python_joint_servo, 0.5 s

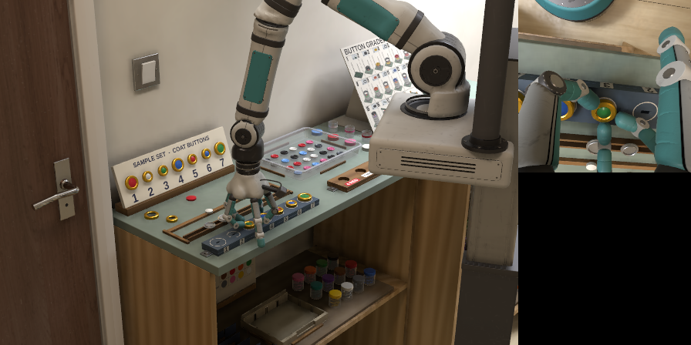R joints -3 51 116 1 13 -15, 487 26 22, 0 0 -100, 95 31 0, 28, tips 0 -23 130, 95 -31 143, 13 17 131, -13 18 131, -89 -29 145. Torso joints 850. Base. Camera -89 1738 955, 28 -87 -40, -95 -30 -1
arm.servo_j([-0.057, 0.886, 2.031, 0.013, 0.221, -0.267])
arm.gripper.move(0.028)
arm.move_thumb(0.000, -0.023, 0.130)
arm.move_index(0.095, -0.031, 0.143)
arm.move_middle(0.013, 0.017, 0.131)
arm.move_ring(-0.013, 0.018, 0.131)
arm.move_little(-0.089, -0.029, 0.145)
torso.move(0.850)
base.move(0.000, 0.000, 0.000)

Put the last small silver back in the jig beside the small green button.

arm.servo_j([-0.060, 0.867, 1.980, 0.003, 0.293, -0.633])
arm.gripper.move(0.035)
arm.move_thumb(0.000, -0.025, 0.132)
arm.move_index(0.111, -0.036, 0.130)
arm.move_middle(0.015, 0.021, 0.132)
arm.move_ring(-0.015, 0.021, 0.132)
arm.move_little(-0.112, -0.037, 0.130)
